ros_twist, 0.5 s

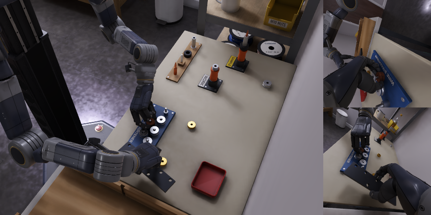R 520 -123 923, 1 7 -100, 15 99 7, 40, tips 16 19 125, 24 74 125, 7 74 125, -10 43 56, -22 42 51. L 418 42 881, 53 -4 -85, 7 100 -1, 29, tips 15 -25 125, 24 -70 125, 6 -68 126, -10 -40 66, -21 -39 60. Base. Camera 835 -479 1833, -35 50 -80, 83 55 -2

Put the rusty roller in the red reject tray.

right_twist: {linear: {x: 0.000, y: 0.000, z: 0.000}, angular: {x: 0.00, y: 0.00, z: 0.00}}
right_gripper: {position: 0.025}
right_thumb: {thumb_x: 0.000, thumb_y: 0.000, thumb_z: 0.000}
right_index: {index_x: 0.000, index_y: 0.000, index_z: 0.000}
right_middle: {middle_x: 0.000, middle_y: 0.000, middle_z: 0.000}
right_ring: {ring_x: 0.000, ring_y: 0.000, ring_z: 0.000}
right_little: {little_x: 0.000, little_y: 0.000, little_z: 0.000}
left_twist: {linear: {x: 0.000, y: 0.000, z: 0.000}, angular: {x: 0.00, y: 0.00, z: 0.00}}
left_gripper: {position: 0.012}
left_thumb: {thumb_x: 0.002, thumb_y: -0.016, thumb_z: -0.005}
left_index: {index_x: -0.002, index_y: 0.007, index_z: -0.003}
left_middle: {middle_x: 0.000, middle_y: 0.007, middle_z: -0.002}
left_ring: {ring_x: 0.000, ring_y: 0.000, ring_z: -0.005}
left_little: {little_x: 0.000, little_y: 0.000, little_z: -0.004}
cmd_vel: {linear: {x: 0.000, y: 0.000}, angular: {z: 0.000}}
